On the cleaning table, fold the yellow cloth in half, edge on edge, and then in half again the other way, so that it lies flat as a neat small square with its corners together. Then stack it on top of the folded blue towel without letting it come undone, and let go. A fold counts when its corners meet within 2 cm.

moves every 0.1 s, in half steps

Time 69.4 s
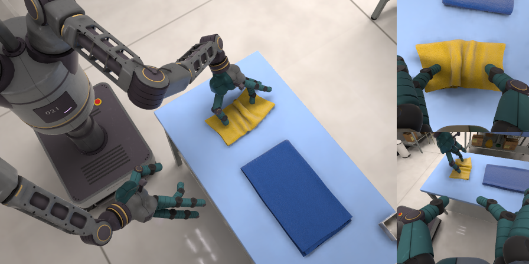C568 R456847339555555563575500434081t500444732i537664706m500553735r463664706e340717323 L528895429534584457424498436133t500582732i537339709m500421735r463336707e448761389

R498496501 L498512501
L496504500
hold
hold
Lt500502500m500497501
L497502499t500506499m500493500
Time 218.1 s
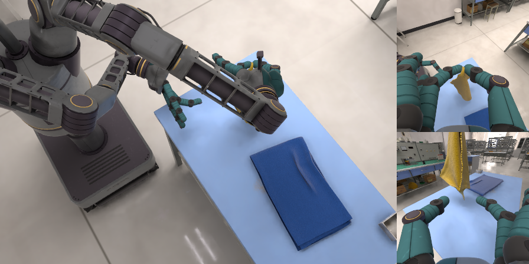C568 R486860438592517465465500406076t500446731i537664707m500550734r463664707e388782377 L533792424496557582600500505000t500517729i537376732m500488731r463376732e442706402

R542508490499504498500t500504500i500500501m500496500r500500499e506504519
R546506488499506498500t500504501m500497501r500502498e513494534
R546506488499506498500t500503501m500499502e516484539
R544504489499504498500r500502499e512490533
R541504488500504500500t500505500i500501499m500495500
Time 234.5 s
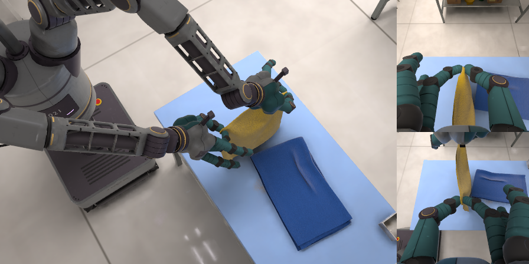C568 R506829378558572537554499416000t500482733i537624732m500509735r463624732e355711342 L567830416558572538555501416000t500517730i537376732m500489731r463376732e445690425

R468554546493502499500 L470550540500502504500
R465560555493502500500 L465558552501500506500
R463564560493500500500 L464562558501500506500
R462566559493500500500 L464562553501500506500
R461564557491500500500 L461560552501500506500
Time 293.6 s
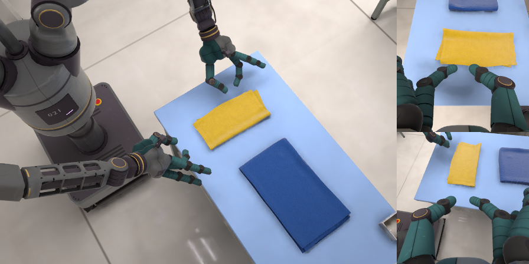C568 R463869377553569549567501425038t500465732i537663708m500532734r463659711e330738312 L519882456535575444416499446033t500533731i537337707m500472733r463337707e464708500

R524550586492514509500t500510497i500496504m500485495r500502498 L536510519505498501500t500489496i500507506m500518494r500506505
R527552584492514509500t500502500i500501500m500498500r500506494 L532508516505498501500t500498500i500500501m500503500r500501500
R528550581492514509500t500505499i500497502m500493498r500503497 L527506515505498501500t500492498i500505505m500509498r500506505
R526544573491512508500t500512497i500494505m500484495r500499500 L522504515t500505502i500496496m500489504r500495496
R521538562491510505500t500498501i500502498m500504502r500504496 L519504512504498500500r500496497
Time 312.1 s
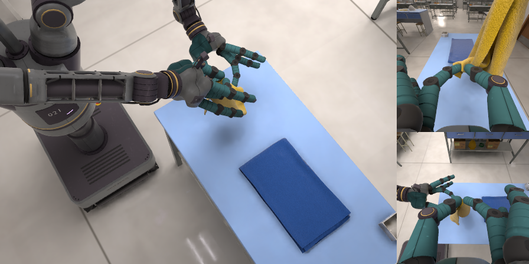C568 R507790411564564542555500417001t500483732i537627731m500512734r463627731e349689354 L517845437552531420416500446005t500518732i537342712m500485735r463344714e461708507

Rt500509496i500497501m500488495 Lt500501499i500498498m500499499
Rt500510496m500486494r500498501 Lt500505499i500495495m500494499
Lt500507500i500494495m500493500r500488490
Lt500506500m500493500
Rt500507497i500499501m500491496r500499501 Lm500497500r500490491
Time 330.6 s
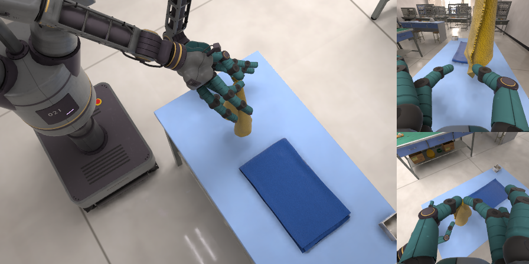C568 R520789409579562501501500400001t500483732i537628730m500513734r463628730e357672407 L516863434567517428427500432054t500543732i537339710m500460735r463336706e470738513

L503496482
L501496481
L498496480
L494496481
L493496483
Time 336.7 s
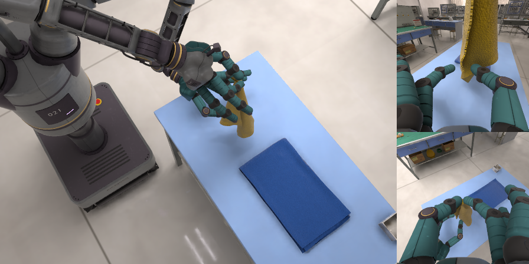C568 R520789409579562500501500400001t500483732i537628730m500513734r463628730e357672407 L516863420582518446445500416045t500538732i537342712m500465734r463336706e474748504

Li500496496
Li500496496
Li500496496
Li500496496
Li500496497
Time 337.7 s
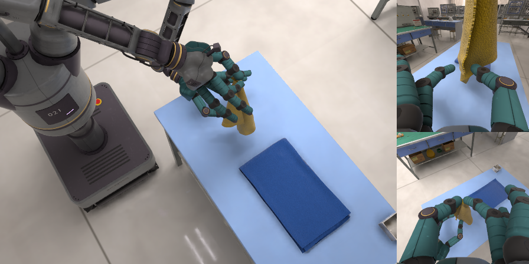C568 R520789409579562501501500400001t500483732i537628730m500513734r463628730e357672407 L516863420582518446445500416045t500538732i537343713m500465734r463336706e474748504

Li500493494
hold
L497496499t500495500i500493494m500505500
L496496498
L495496496
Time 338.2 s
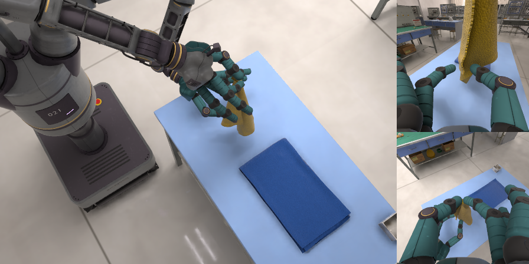C568 R520789409579562501501500400001t500483732i537628730m500513734r463628730e357672407 L516863420582518446445500416041t500536732i537337707m500467734r463336706e475748504

L494496497t500495500m500505500
L494496497t500496500
Lt500496500m500505500
L495494496t500496500m500505500
L495494496t500496500m500505500
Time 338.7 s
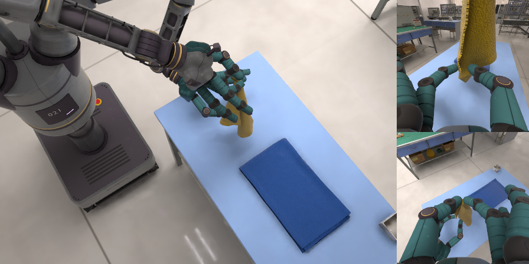C568 R520789409579562501501500400001t500483732i537628730m500513734r463628730e357672407 L515863419582518446445500416026t500529732i537336706m500474734r463336706e475748504

L494496497t500496500m500505500
L494496497t500496500m500505500
Lt500496500m500505500
L495496496t500496500m500505500
Lt500496500m500505500
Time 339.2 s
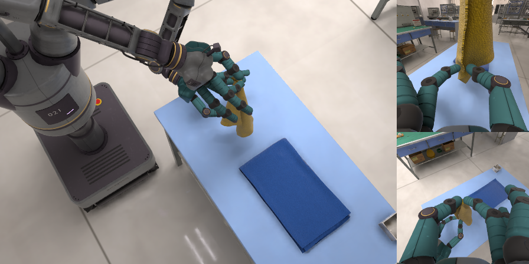C568 R520789409579562501501500400001t500483732i537628730m500513734r463628730e357672407 L515863418582518446445500416013t500523732i537336706m500482734r463336707e475749503

L496496498t500496500m500505500
Lt500496500m500505500
Lt500496500m500505500
Lt500496500m500505500
Lt500496500m500505500
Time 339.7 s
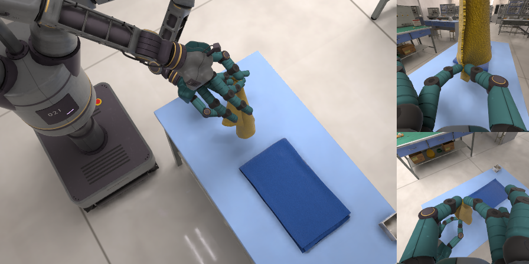C568 R520789409579562501501500400001t500483732i537628730m500513734r463628730e357672407 L514863418582518446445500416002t500519732i537336706m500488735r463336707e475749503

Lt500495500m500506499
Lt500494500m500507499
Lt500494498i500501501m500510496r500501501
Lt500484493i500505504m500526488r500505504
Lt500474487i500510508m500540478r500510508
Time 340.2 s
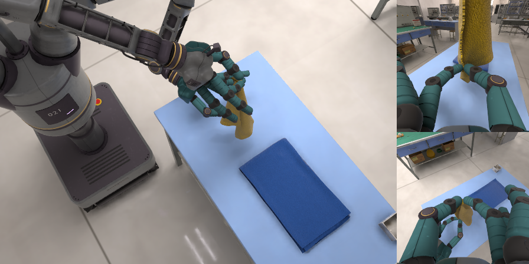C568 R520789409579562501501500400001t500483732i537628730m500513734r463628730e357672407 L514863418582518446445500416000t500517733i537337708m500489736r463337708e475749503

Lt500471485i500510508m500544474r500511509
Li500510508m500543475r500510508
Li500510507r500510507
Lt500472486i500511507r500511507
Li500511507r500511507
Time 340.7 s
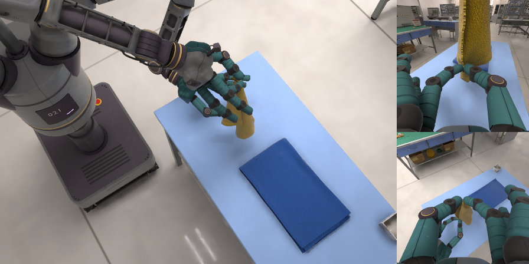C568 R520789409579562501501500400001t500483732i537628730m500513734r463628730e357672407 L514863418582518446445500416000t500516732i537354721m500490735r463355721e475749503

Li500511507r500511507
Li500511506r500511506
Li500511506r500509505
Li500509504r500507503
Li500508504r500507503
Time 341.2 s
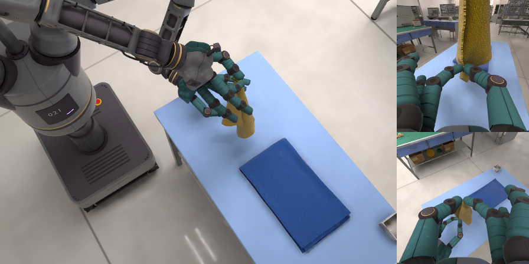C568 R520789409579562501501500400001t500483732i537628730m500513734r463628730e357672407 L514863418582518446445500416000t500516732i537369729m500490735r463368729e475749503

hold
Lr500504502
hold
Li500501500
hold
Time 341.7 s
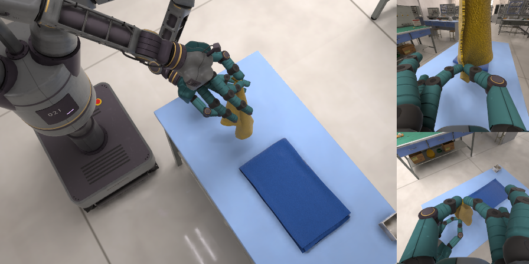C568 R520789409579562501501500400001t500483732i537628730m500513734r463628730e357672407 L514863418582518446445500416000t500516732i537376732m500490735r463375732e475749503

hold
hold
L497496502t500476488i500493497m500537480r500494497
L498496504t500489494i500479489m500516491r500478488
L500496504t500496498i500466479m500502497r500469481
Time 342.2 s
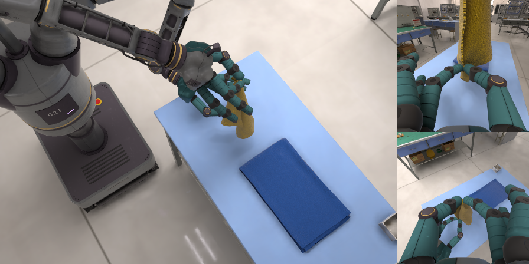C568 R520789409579562501501500400001t500483732i537628730m500513734r463628730e357672407 L515863418582518446445500416000t500517732i537363726m500489735r463362726e475749503

L500496504t500504499m500492499r500473482
L500496504t500501500i500481485m500496499r500480485
L500494504t500507500i500490492m500492499r500489491
L502494503t500511500m500489500r500494495
L504496500t500515500m500485500
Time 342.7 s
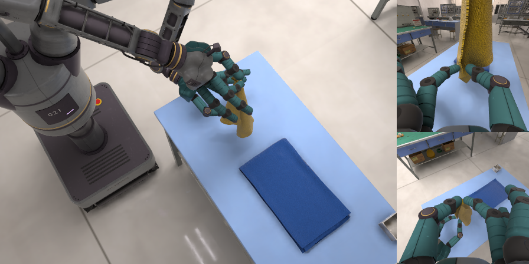C568 R520789409579562501501500400001t500483732i537628730m500513734r463628730e357672407 L516863419582518446445500416019t500525732i537335706m500477734r463336707e475748504

L508496498t500513500m500488501
L510494494
L510492494
L510494494
L509494495
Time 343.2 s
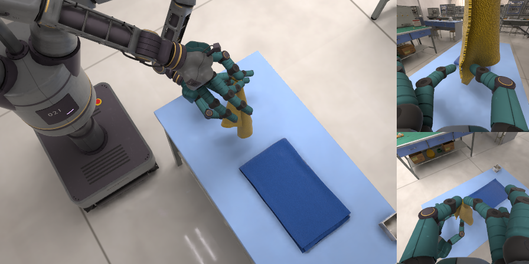C568 R520789409579562501501500400001t500483732i537628730m500513734r463628730e357672407 L519863417582517446445500417039t500535732i537336707m500468735r463336706e475747503

L507494496
L503496498
L500496500
L497496499
hold
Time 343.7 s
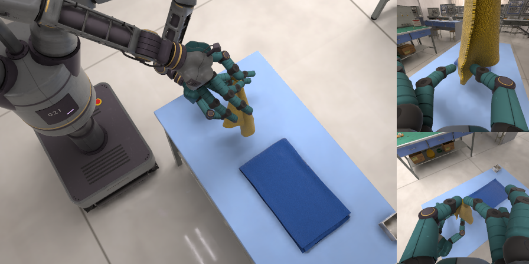C568 R520789409579562501501500400001t500483732i537628730m500513734r463628730e357672407 L520863417582517446445500416039t500535732i537336707m500468735r463336706e475746502

hold
hold
hold
hold
hold
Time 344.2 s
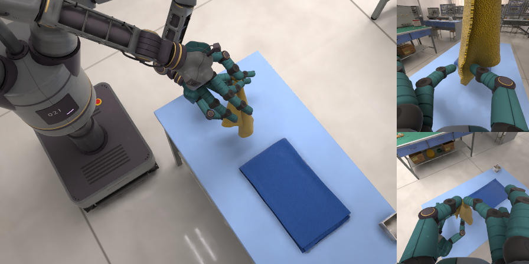C568 R520789409579562501501500400001t500483732i537628730m500513734r463628730e357672407 L520863417582518446445500416039t500535732i537336707m500468735r463336706e475746502

Lm500501500
Lt500495500m500505500
L496496500
L493498500m500505500
L492498498t500495500m500505500
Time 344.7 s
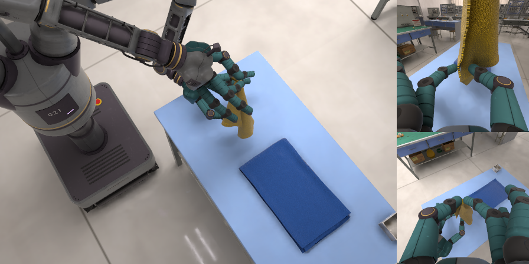C568 R520789409579562501501500400001t500483732i537628730m500513734r463628730e357672407 L520863417582518446445500416030t500531732i537336707m500472735r463336706e475747502

L492498498t500495500m500505500
Lm500505500
L495496499t500496500m500505500
L494496497t500496500m500505500
L492496498t500496500m500505500
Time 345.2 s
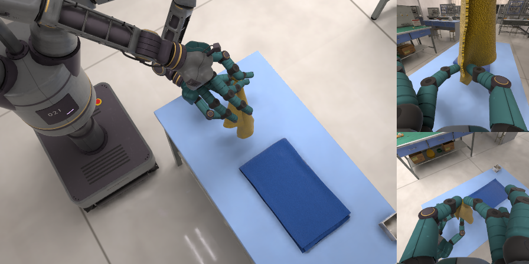C568 R520789409579562501501500400001t500483732i537628730m500513734r463628730e357672407 L519863416582518446445500416017t500525732i537336707m500480735r463336706e475748502

L493496500t500496500m500506500
L495496499t500496500m500506500
Lt500496500m500506499
L496496498t500496500m500506499
Lt500495500m500506500
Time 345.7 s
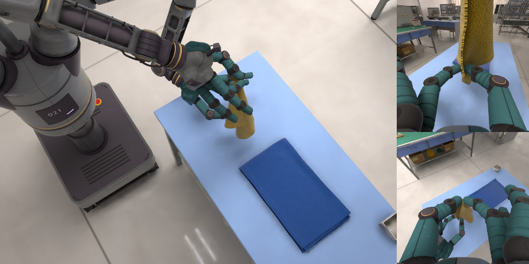C568 R520789409579562501501500400001t500483732i537628730m500513734r463628730e357672407 L518864415582518446445500416005t500520732i537336707m500486735r463336706e475748501

Lt500495500
Lt500494500m500507499
Lt500493498i500502501m500510496r500503502
Lt500488495i500506505m500519492r500508507
Lt500484493i500510508m500526488r500510508
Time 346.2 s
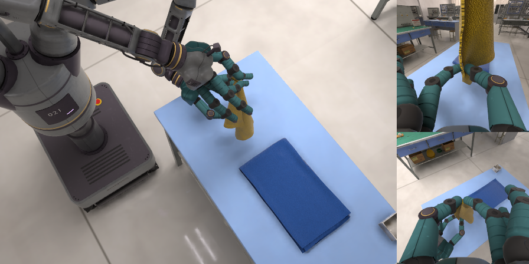C568 R520789409579562501501500400001t500483732i537628730m500513734r463628730e357672407 L518863415582518446445500416002t500518733i537340710m500488736r463341711e475748501

Lt500484493i500510508r500510508
Li500510508r500510508
Li500510507r500510507
Li500511507r500511507
Li500511507r500511507
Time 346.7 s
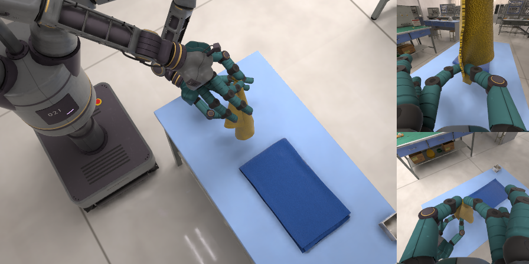C568 R520789409579562501501500400001t500483732i537628730m500513734r463628730e357672407 L518863415582518446445500416002t500518733i537356722m500488736r463357723e475748501

Li500511507r500511506
Li500511506r500511506
Li500511506r500510505
Li500509504r500509504
Li500508503r500507503
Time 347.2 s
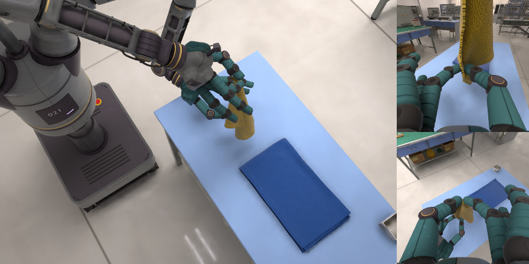C568 R520789409579562501501500400001t500483732i537628730m500513734r463628730e357672407 L518863415582518446445500416002t500518733i537372731m500488736r463373731e475748501

R493494500 L500492504502500499500i500505502
R487492501500498500500 L503486510505504497500
R481488499500494500500 L508480514510508494500
R477486499501494502500m500492497 L511478519512510493500
R476486498499494503500t500506497i500499501m500491496r500498501 L512478521513512495500
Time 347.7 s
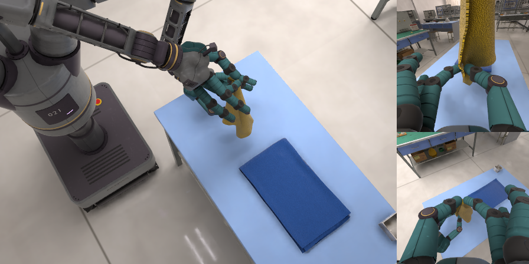C568 R517787408578562503504500400001t500483732i537628730m500513734r463628730e354670403 L520860418580518443441509420002t500518733i537376732m500488736r463375732e474742502

R475488500499494503500t500505498i500497502m500492497r500497502 L512476525515512494500
R474490499499492503500t500506497m500491496 L513472527517512493500
R473488497499492503500t500507497m500489496r500498501 L515472526517512493500
R471490498499492503500t500508497m500488495 L516470528517514493500
R470492501500492504500t500510496i500499500m500486494r500499500 L516468528518514492500
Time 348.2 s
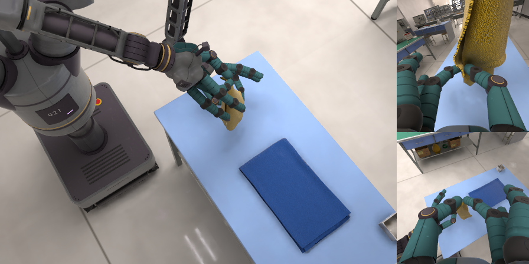C568 R511785408577564507510498400001t500483732i537625732m500512734r463625732e349667397 L524855424574522437433523429002t500518733i537376732m500488736r463375732e471727503

R470492501502492503500m500485494 L517468530520514491500
R469492499500492504500 L517468530520516491500
R467496498499490503500m500487494 L518468531520516491500
R468494500499490503500m500485494 L519468533522516490500
R467498498500490504500 L518466531522516490500
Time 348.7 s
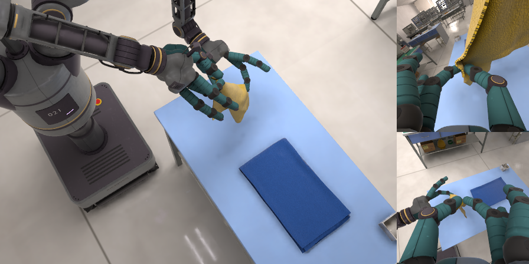C568 R502785408574566512518498402000t500483732i537624732m500512734r463624732e344665390 L529847433566529431426543448002t500518733i537376732m500488736r463375732e465712503

R469502502500490504500 L516466532522516490500
R469504502500490504500 L516466532522516490500
R467506503500490504500 L518464531522518490500
R467508503500490504500 L518462531524518489500
R469512502500490504500 L515464531524518489500
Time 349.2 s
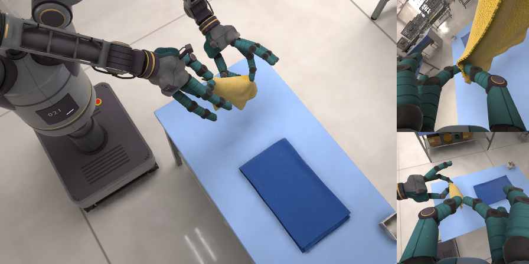C568 R495787408571569517526498403000t500483732i537624732m500512734r463624732e340665382 L534839440558537427424557469002t500518733i537376732m500488736r463375732e458698502

R471514505499490503500 L514464529524518489500
R471518502499490503500 L513464527524516489500
R473518506500490504500 L513462527524516489500
R473520506500490504500 L510464526525518491500
R474524508500490504500 L510464526523518492500
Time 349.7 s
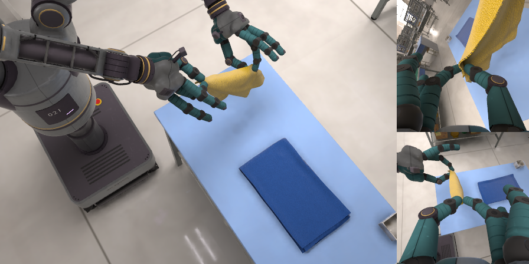C568 R488793410566571523535498406000t500483732i537624732m500512734r463624732e338667375 L538830448549549428428570499001t500518733i537376732m500488736r463375732e450687500

R476526507500490504500 L508464526522516490500m500524489
R479526507500490504500 L508464523521516488500
R480526509499490503500 L506468519522516490500
R480528509499490503500 L506468519522516490500
R480528509499492503500t500511496 L505470520522516490500
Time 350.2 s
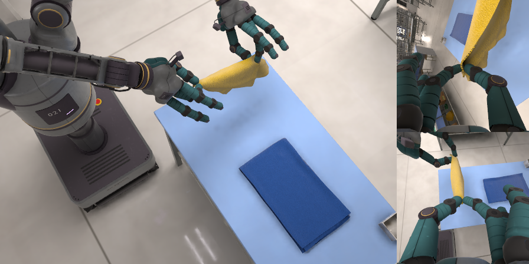C568 R484801412562573528543498409000t500483732i537624732m500512734r463624732e339671369 L540824454544558431436574521001t500518733i537376732m500488736r463375732e443679497

R480530509502492503500 L502470520520516491500
R483530510502492503500 L501472518518516492500
R486530508499492503500 L502472515518514492500
R487528510499492503500t500510496m500487494 L500476512518514492500
R486528512499492503500t500511496m500485494 L498476513518512492500
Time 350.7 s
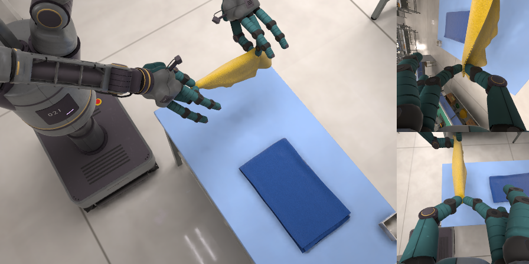C568 R480811415558575533550500413000t500483732i537624732m500512734r463624732e343676364 L541817458539567437448572545001t500518733i537376732m500489736r463375732e438673495

R487526510499494503500 L495478512517512493500
R489526509499494503500t500510496m500487494 L496478509515512494500
R492526509499494503500t500509496i500499500m500488495r500499500 L498480508513510495500
R493522508t500508497m500489496 L498484508513510495500
R493520508500496500500t500505498m500493498 L495484507512510493500
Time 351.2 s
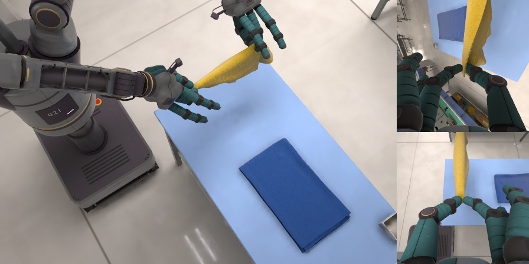C568 R478819418554576535554500416000t500483732i537623732m500512734r463623732e346680362 L540814461536573443457568560001t500518733i537376732m500489736r463375732e433669494

R492514507500496500500t500506498i500501500m500492497r500501500 L494484506509506495500
R493504504i500502500r500502500
Rt500507497m500490496r500501500
Rt500506498m500493497
Ri500501499r500501499
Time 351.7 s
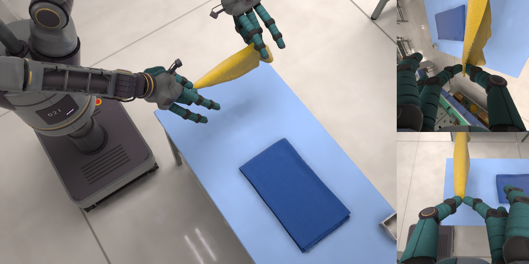C568 R478820419554576536555500417001t500483732i537625732m500512735r463625732e347682361 L540812462537574444459567562001t500518733i537376732m500489736r463375732e432668493

Ri500502499r500503499 L498496501
hold
Ri500502499m500492497r500502499
hold
hold
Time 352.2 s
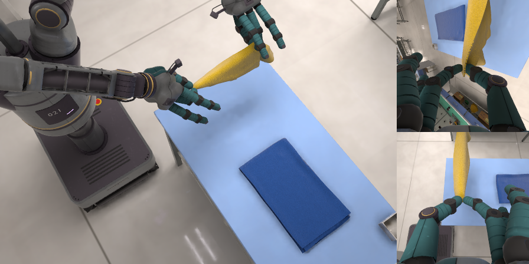C568 R478820419554576536555500417001t500484732i537628731m500513735r463628731e347682361 L540813462537574444459567562001t500518733i537376732m500489736r463375732e432668493

hold
Ri500501500
hold
hold
hold
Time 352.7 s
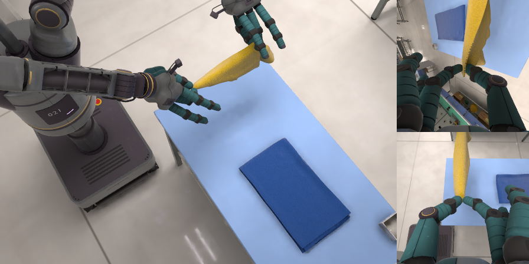C568 R478820419554576536555500417001t500484732i537629730m500513735r463628731e347682361 L540813462537574444459567562001t500518733i537376732m500489736r463375732e432668493

hold
hold
hold
hold
hold
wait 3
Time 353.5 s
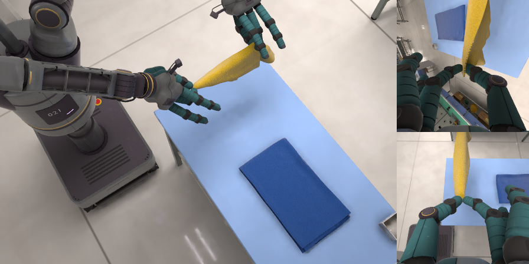C568 R478820419554576536555500417001t500484732i537629730m500513735r463628731e347682361 L540813462537574444459567562001t500518733i537376732m500489736r463375732e432668493

hold
hold
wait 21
R497498502 L497496502502502499500
R493508508498500501500 L492506507506502503500
R488520516498500504500 L488516511514500508500
